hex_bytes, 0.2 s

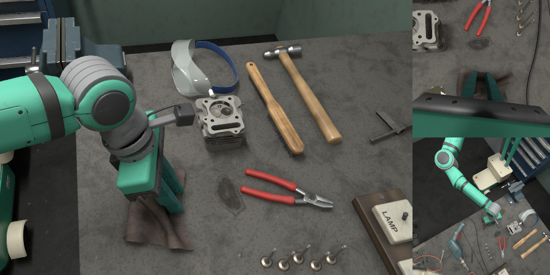R -7 570 299, 35 94 0, 2 -1 -100, 26. Camera 588, 7 79 61, 100 -9 0

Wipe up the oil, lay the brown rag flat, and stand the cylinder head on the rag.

78861E7CF8247F6759CB5
